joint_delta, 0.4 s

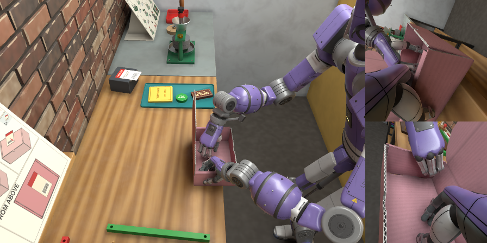R joints 49 12 -31 91 34 -78 -20, 493 -26 800, -7 -9 -99, 60 79 -12, 23, tips 15 28 124, 21 67 126, 4 66 125, -12 66 122. L joints 50 44 -49 101 57 -38 -64, 523 116 817, 61 2 -79, -3 100 0, 3, tips 16 -34 123, 18 -53 124, 5 -53 126, -12 -53 121. Torso joints 453. Base. Camera 566 803 1752, 4 -73 -69, -100 -5 -1

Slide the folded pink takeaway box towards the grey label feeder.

R499502497489495500496498t499500501i500495499m500500500r500500500 L480496502489477541489497t496488496i503504499m500508497r500503499 B500500500
